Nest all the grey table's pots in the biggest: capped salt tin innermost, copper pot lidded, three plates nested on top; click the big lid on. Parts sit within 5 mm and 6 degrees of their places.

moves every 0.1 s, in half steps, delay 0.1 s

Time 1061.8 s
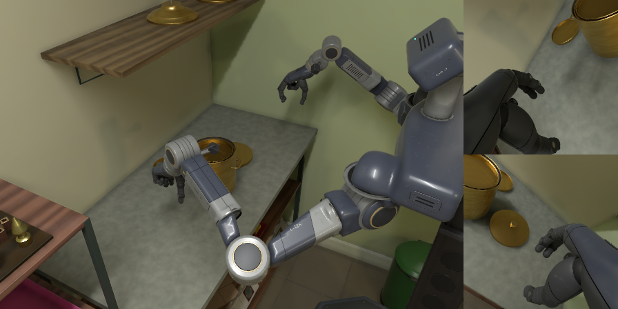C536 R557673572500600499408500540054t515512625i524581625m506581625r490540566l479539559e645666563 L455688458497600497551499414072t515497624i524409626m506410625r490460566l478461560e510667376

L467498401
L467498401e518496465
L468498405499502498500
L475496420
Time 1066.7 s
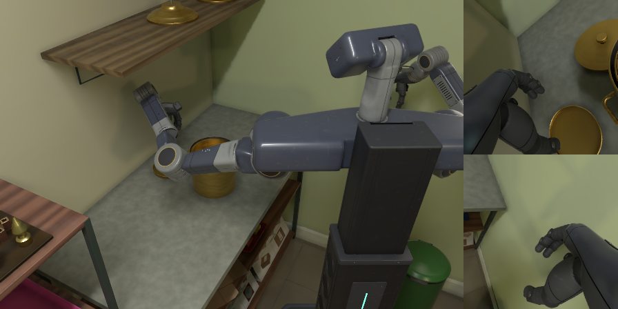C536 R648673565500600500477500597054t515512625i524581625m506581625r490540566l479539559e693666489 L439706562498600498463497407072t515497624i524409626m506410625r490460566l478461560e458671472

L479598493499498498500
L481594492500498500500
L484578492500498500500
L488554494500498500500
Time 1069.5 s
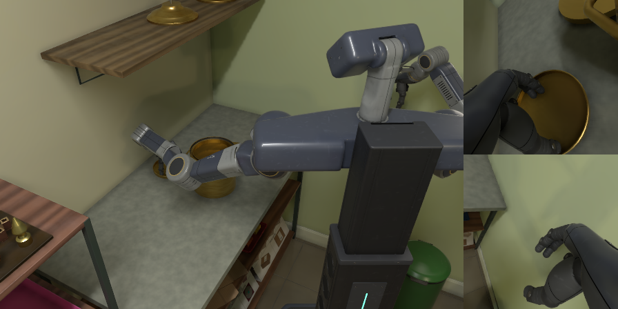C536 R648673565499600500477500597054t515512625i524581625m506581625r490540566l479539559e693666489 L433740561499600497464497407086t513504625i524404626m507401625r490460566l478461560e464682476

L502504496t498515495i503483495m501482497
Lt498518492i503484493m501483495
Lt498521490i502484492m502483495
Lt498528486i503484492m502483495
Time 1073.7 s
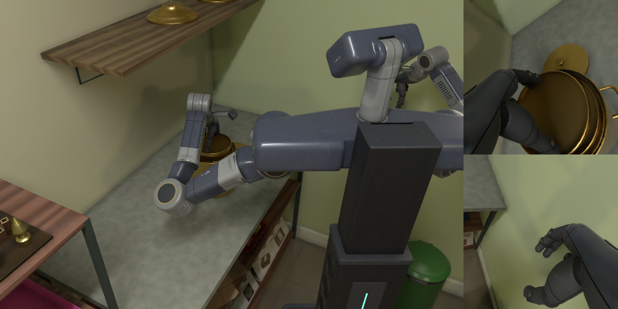C536 R648673565499600500477500597054t515512625i524581625m506581625r490540566l479539559e693666489 L481695536495600497484497401096t511504625i528388621m509389623r490460566l478461560e459682447

hold
hold
L500498497
hold
hold
L500498497
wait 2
L503520500
L504540502
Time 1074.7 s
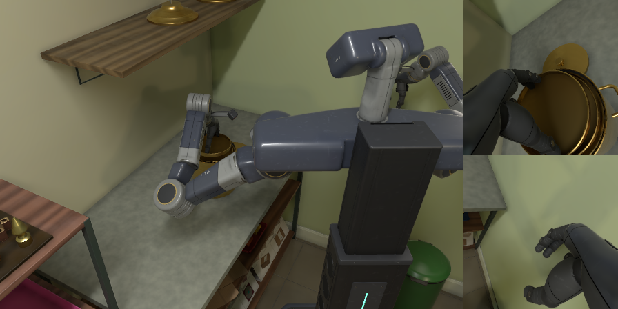C536 R648673565499600500477500597054t515512625i524581625m506581625r490540566l479539559e693666489 L481697536495600497484497401096t511504625i528388621m509389623r490460566l478461560e460683446

L503540500
L502528499
L502512499
hold
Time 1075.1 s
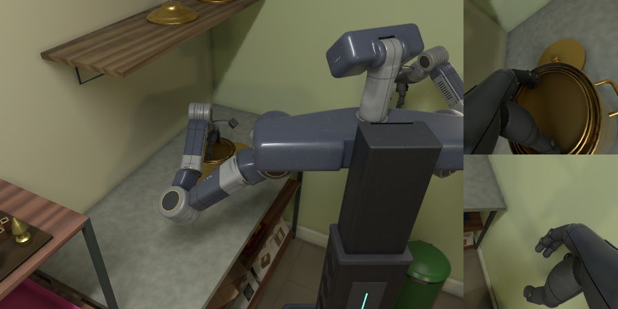C536 R648673565499600500477500597054t515512625i524581625m506581625r490540566l479539559e693666489 L481704536495600497484497401096t511504625i528388621m509389623r490460566l478461560e463688445

hold
hold
L500500503t504497499i496519504m497514502
L501500507t504492499i496523504m497517502
Li497522503m498516502
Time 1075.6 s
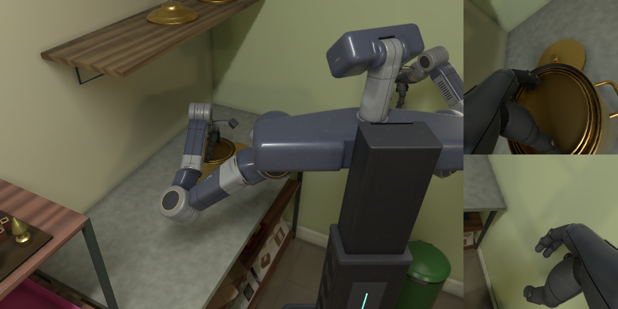C536 R648673565499600500477500597054t515512625i524581625m506581625r490540566l479539559e693666489 L481704537495600497484497401089t514505623i525402625m507400624r490460566l478461560e462688446

L500496500t501492501i499507501m500512501
L499484496t500495500i500504500m500505500e491486502
L501466494t500497498m501500500e485478504
L499446493t501483497i499509500m500506499r500500498l501500499e482468512
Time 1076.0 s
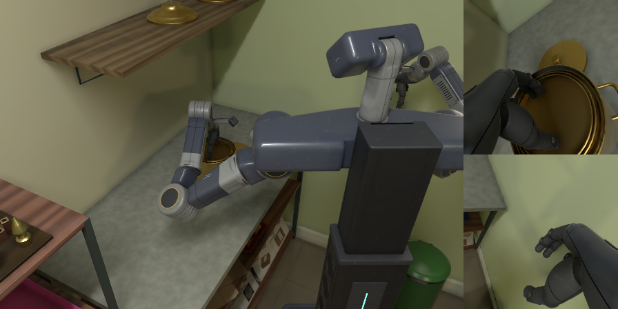C536 R648673565499600500477500597054t515512625i524581625m506581625r490540566l479539559e693666489 L481701537495600497484497401068t515494625i524412625m506410625r490460566l478461560e461685447

L501436494t500501500i500501500m500502500r500500499l501500500e479460519
L501444494r500500501e482464517
L501458494i500496500r500500501
L500476497i500498500
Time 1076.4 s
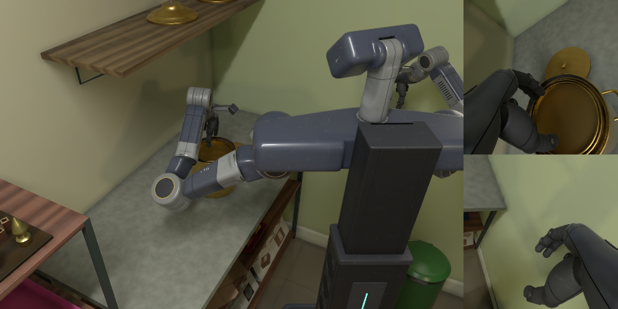C536 R648673565499600500477500597054t515512625i524581625m506581625r490540566l479539559e693666489 L481689536495600497484497401066t515493625i524413625m507412625r490460566l479461559e457678449

hold
hold
hold
L509502518502492499500t500493500i500508500m500508500
L519506543502482499500t500490500i500512500m500512500
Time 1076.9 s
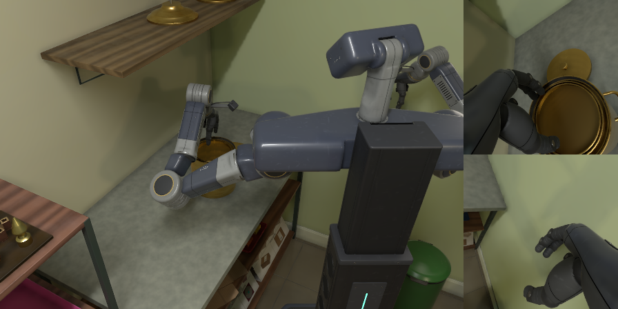C536 R648673565500600500477500597054t515512625i524581625m506581625r490540566l479539559e693666489 L481688537495600497485497401067t515494625i524412625m507412625r490460566l479461559e457677451

L528508570502474499500t500490500i500511500m500511500
L534510585502468499500t500497500i500505500m500505500e503476587
L537510591503464500500t500497500i500502500m500502500
L537510591503464500500t500497500i500501500m500501500
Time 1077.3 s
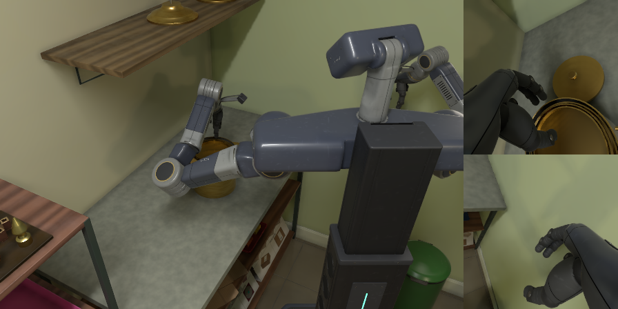C536 R648673565500600500477500597054t515512625i524581625m506581625r490540566l479539559e693666489 L488691556497600497510498400046t515485625i524424625m506424625r490460566l479461559e458673469

L537510591503464500500t500495499i500503499m500503499r500500499
L535512589504464499500t500498500i500501500m500501500r499500500e536482594
L534520581504466499500r499500500e540486583
L528532567503466500500t500501500r500500501e543496570
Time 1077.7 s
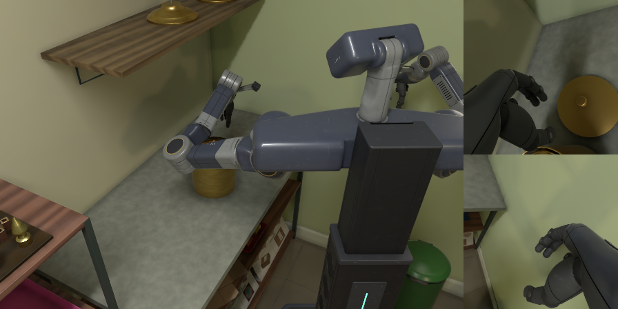C536 R648673565500600500477500597054t515512625i524581625m506581625r490540566l479539559e693666489 L495693573498600498533499405040t515481624i524426625m506426625r490460566l479461559e465669489

L519554546502464499500e539514549
L510574525503464498500e532530528
L503588510504464499500e528542513
L501592502503466500500e526542507
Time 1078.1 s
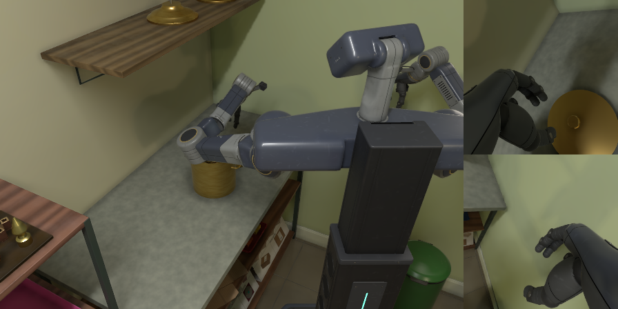C536 R648673565499600500477500597054t515512625i524581625m506581625r490540566l479539559e693666489 L499707583500600499557499418041t515482624i524425625m506425625r490460567l479461560e473675496

L500578497502474499500r500500499
L500556497502482499500
L500528497501490502500
L500506497500496500500
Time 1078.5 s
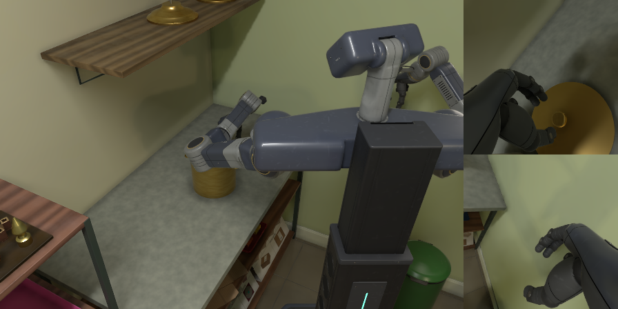C536 R648673565499600500477500597054t515512625i524581625m506581625r490540566l479539559e693666489 L500722583501600500570500429041t515482624i524425625m506425625r490460566l479461560e477681497

hold
hold
hold
hold
L499516498501500502500
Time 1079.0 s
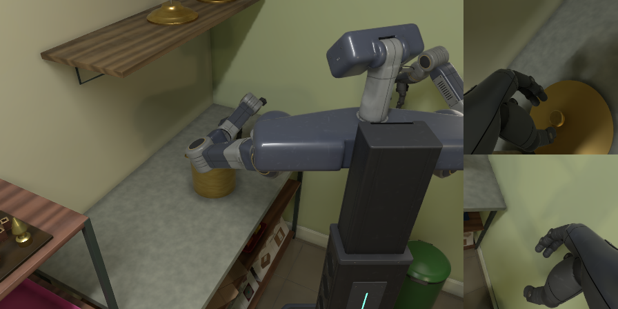C536 R648673565499600500477500597054t515512625i524581625m506581625r490540566l479539559e693666489 L499722583501600500571500430041t515482624i524425625m506425625r490460566l479461559e477681497

L499534498
L499538498
L499532498
L500530497e503506498
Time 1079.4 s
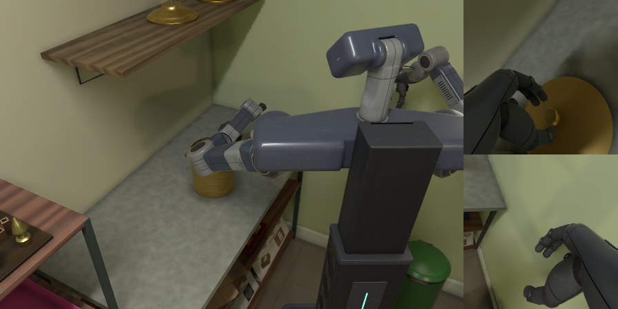C536 R648673565499600500477500597054t515512625i524581625m506581625r490540566l479539559e693666489 L499730583500600500571500430041t515482624i524425625m506425625r490460566l479461559e478685495

L500526497
L499514498
hold
hold
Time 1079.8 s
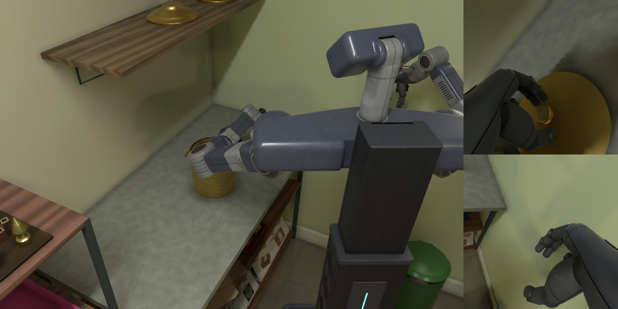C536 R648673565499600500477500597054t515512625i524581625m506581625r490540566l479539559e693666489 L499734583500600500571500430041t515482624i524426625m506425625r490460566l479461559e478685495

Lt500496500i500504500m500504500
Lt500488500i500512500m500512500
Lt500488500i500512500m500512500
Lt500495499i500503499m500502499
Lt502483495i499507498m499507497r500500498l500500498
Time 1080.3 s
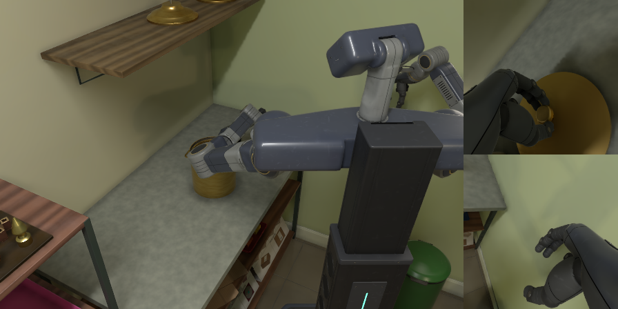C536 R648673565499600500477500597054t515512625i524581625m506581625r490540566l479539559e693666489 L499734583500600500571500430024t515473624i524434625m506434625r490460566l479461559e478685495

L500500497t503470488i498514495m499513494r500500497
L500496497t504464484i497519493m499518492r500500497l501500497
L500484497r500500497
L500472497500502500500i497519493m500519492r500500497l501500498
L500466497t504468486m500517492r500500497l500500498
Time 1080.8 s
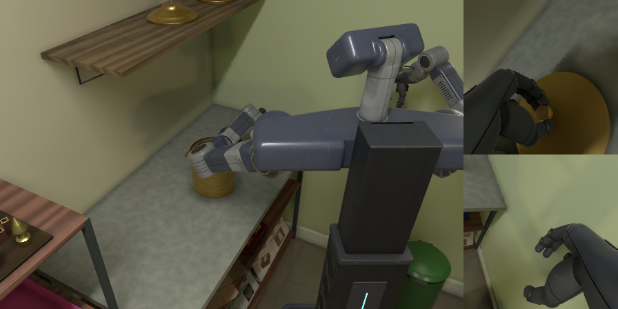C536 R648673565499600500477500597054t515512625i524581625m506581625r490540566l479539559e693666489 L499732583500600500571500430019t515469623i523435625m506435625r490460562l479461556e478685495

L500468497t503470487i498517494m499516493r500500497l500500498
L500478497t503473489i498515495m498515494l500500498
Lt502475491i498513496m499513495r500499497l500499498
Lt502477492m500512495l500499498
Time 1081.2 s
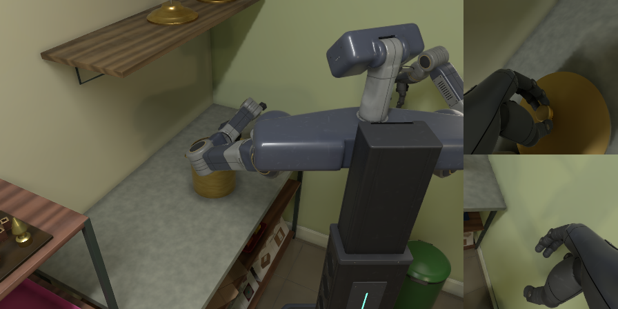C536 R648673565499600500477500597054t515512625i524581625m506581625r490540566l479539559e693666489 L499727583500600500571500429019t515470624i524436625m505435625r490460559l479461553e477683496

Lt502479493i498512497m500511496
L499496498t502480494i498511497r499499499l500499499
L499478498500502500500t502481494i498510497m500510496l500499499
L499456498r500499499
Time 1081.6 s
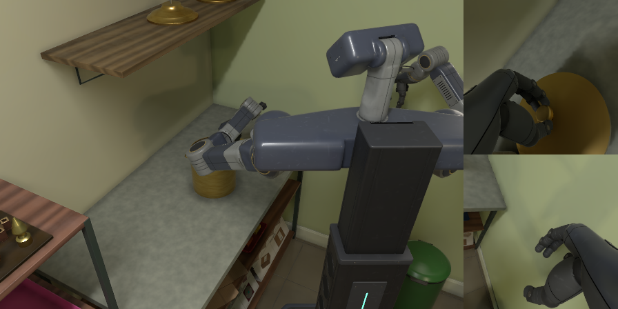C536 R648673565499600500477500597054t515512625i524581625m506581625r490540566l479539559e693666489 L499726583500600500570500429020t515471624i524436625m505436625r490459557l478459552e477682496

L502432499500504500500t501482494i499509497m500508497r500498499l500499499e490466513
L502412499500508500500e487454516
L499400498501508502500m500509497e488452514
L499396496500508500500t502481494m500509496e491452515
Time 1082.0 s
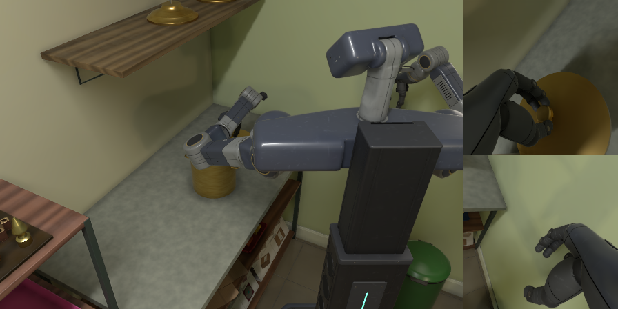C536 R648673565499600500477500597054t515512625i524581625m506581625r490540566l479539559e693666489 L499710583500600500567501426020t515471624i524436625m506435625r490457556l478458551e474674498

L497398487500510500500e489454509
L493406472500510500500e482458497
L481434444500510500500e469478471
L471464418501510502500e458502444
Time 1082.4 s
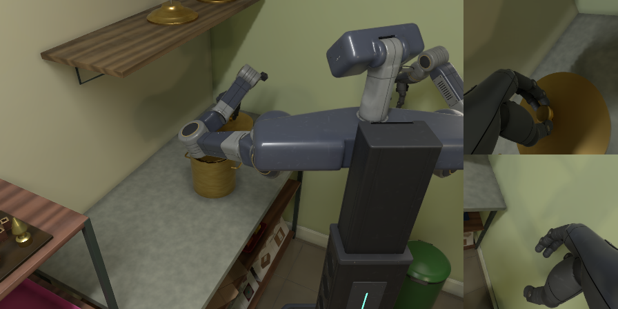C536 R648673565499600500477500597054t515512625i524581625m506581625r490540566l479539559e693666489 L498689579499600501562501422020t515470624i524436625m506435625r490457556l478458551e469666496

L465484405501508502500i498510497m500510496e457518427
L463494402500508500500e461522419
L463500402499508498500e466524412
L466502402497508500500e472526410
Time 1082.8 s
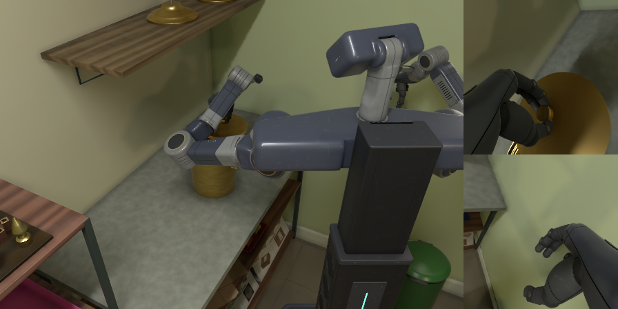C536 R648673565499600500477500597054t515512625i524581625m506581625r490540566l479539559e693666489 L490686558498600502557502418020t515471624i524436625m506435625r490457556l478458551e460670478

L468500405498508501500e480526411
L471502416500506500500e490526416
L480514442500506500500e498526433
L489524467
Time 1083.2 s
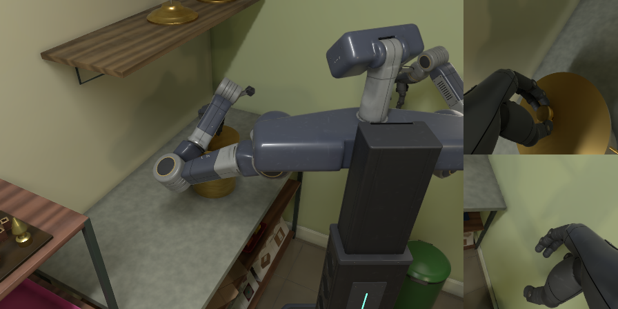C536 R648673565499600500477500597054t515512625i524581625m506581625r490540566l479539559e693666489 L483687539498600502552503415020t515471624i524436625m506435625r490457556l478458551e457676459

L496516485
L500504497500502500500
hold
L500498497
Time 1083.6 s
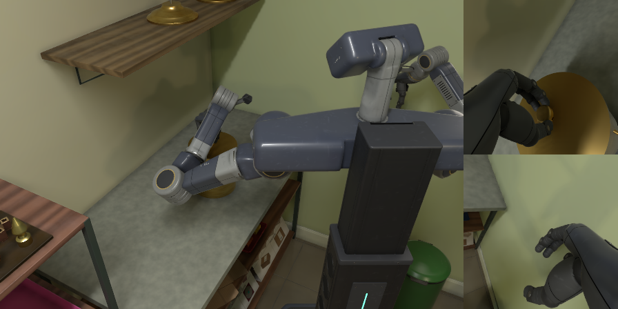C536 R648673565499600500477500597054t515512625i524581625m506581625r490540566l479539559e693666489 L482690537498600502550502413020t515471624i524436625m506435625r490457556l478458551e458679456

hold
L499504496
L499512496
L500514497
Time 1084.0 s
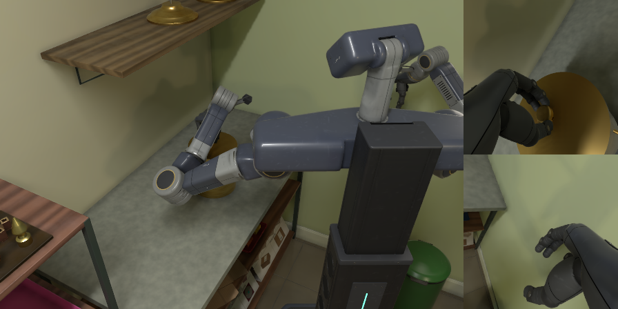C536 R648673565499600500477500597054t515512625i524581625m506581625r490540566l479539559e693666489 L482691536498600502550502414020t515471624i524436625m506435625r490457556l478458551e458680455

L500512497
L500510497
L500510497
hold
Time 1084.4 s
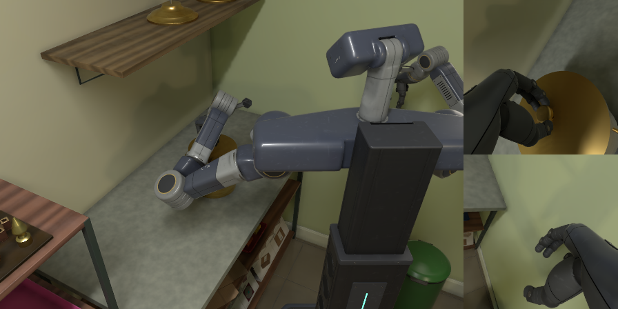C536 R648673565499600500477500597054t515512625i524581625m506581625r490540566l479539559e693666489 L482694536498600502550503414020t515471624i524436625m506435625r490457556l478458551e459682454

L502502496
hold
L502500496
Lt502485495i498508497m500508497
Lt500495499i499503499m500503499
Lt500501500i500499500m500499500
Lt500502500i500498500m500498500
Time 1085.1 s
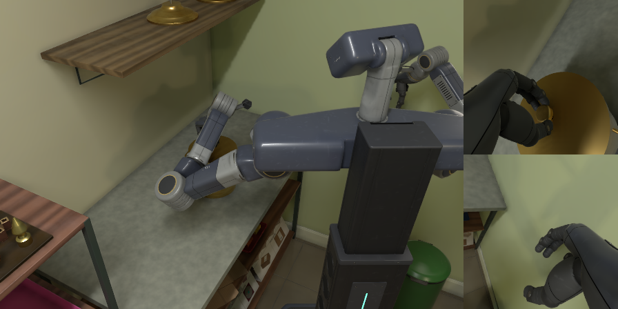C536 R648673565499600500477500597054t515512625i524581625m506581625r490540566l479539559e693666489 L482695536498600502550502414022t515471624i524434625m506434625r490457556l478458551e459682454

Lt500504500i500498500m500498500
L500498497t500505500i500497500m500497500
Lt500507500i500493500m500493500r500502504l500502503
Li500493500m500493500r500501504l500501503
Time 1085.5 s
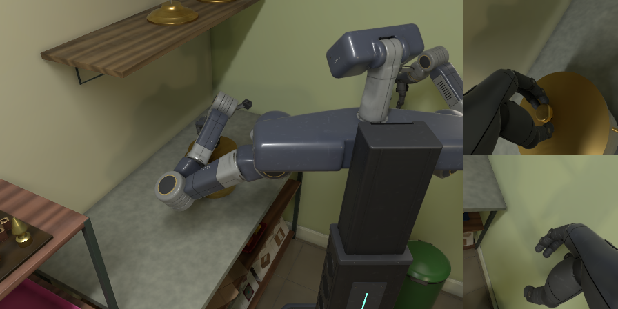C536 R648673565499600500477500597054t515512625i524581625m506581625r490540566l479539559e693666489 L482695536498600502550502414032t515476624i524430626m506429625r490458557l478458551e459682454

Li500496500m500497500r500502507l501502506
Lr500500504l501501503
Li500501500r500500503
L500500497m500501500r500500502l500500502
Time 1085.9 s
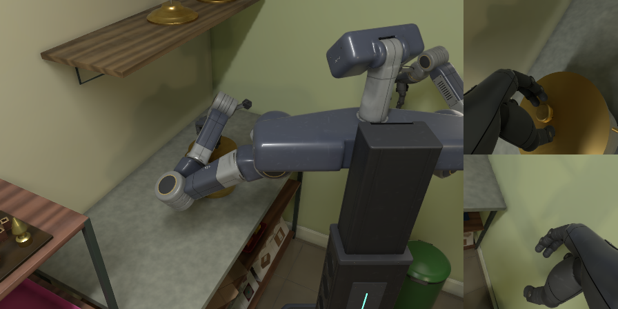C536 R648673565499600500477500597054t515512625i524581625m506581625r490540566l479539559e693666489 L482695536498600502550502414038t515479624i524426626m506426625r490459563l478460556e459682454

L500502497r500500502
L500510500r500500502
L498520501l500500502
L497524500r500501501
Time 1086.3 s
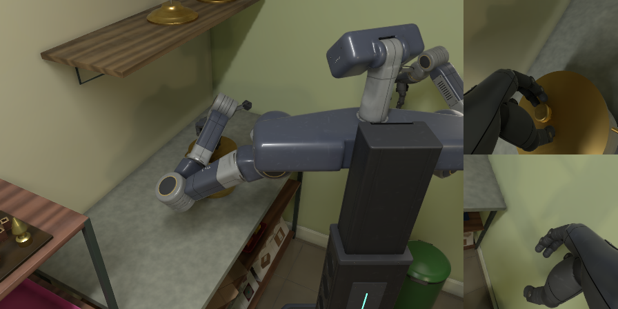C536 R648673565499600500477500597054t515512625i524581625m506581625r490540566l479539559e693666489 L482697537498600502550502414038t515479624i524426626m506427625r490459565l478460558e460683453

L499522498r500501501l501500501
L500530497e506510488
L500536500t500501501
L498536501t501502502
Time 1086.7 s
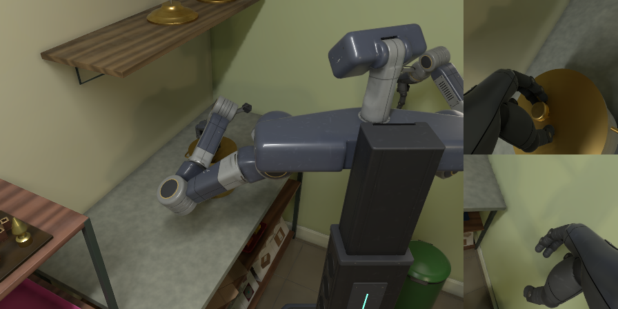C536 R649673565499600500477500597054t515512625i524581625m506581625r490540566l479539559e693666489 L482698536498600502550503414037t514478623i524426626m506426625r490460566l479460559e460684452

Li499500500
Lt501503503i499501500l500501500
hold
L497534500t502509502i500495500m500495500
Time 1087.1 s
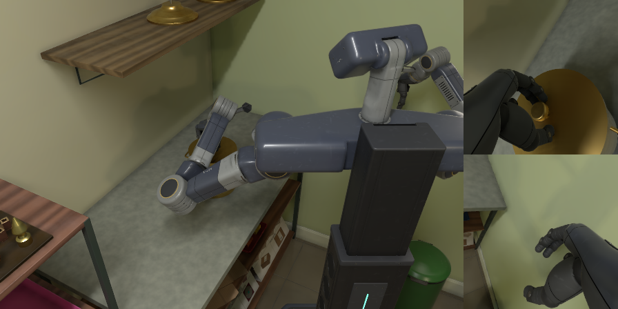C536 R649673565499600500477500597054t515512625i524581625m506581625r490540566l479539559e693666489 L482698536499600502550502414036t514478624i523427626m506427625r490460566l479461560e460684453

L497516500t503513502i500493500m500493500
L497492500t503515501
L499454498t503516501
L504416499t501508500e481446538
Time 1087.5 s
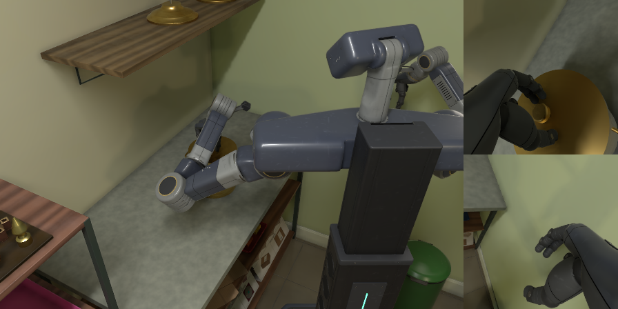C536 R648673566500600499477500597054t515512625i524581625m506581625r490540566l479539559e693666489 L481694537499600500550501414056t517491625i523420626m506420625r490460566l479461560e459681455

L526412513t499498499e479430557
L543428532t498494499e481410566
L557450549e490398574
L565466559e508416583
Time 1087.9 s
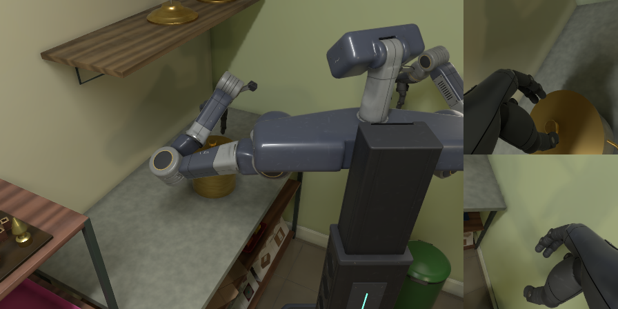C536 R648673565499600500477500597054t515512625i524581625m506581625r490540566l479539559e693666489 L492678545498600501550502414053t515487624i523420626m506420625r490460566l479461560e455662469

L569472560e519430585
L566474557e527432578
L553478544e527456566
L539482530e525476547
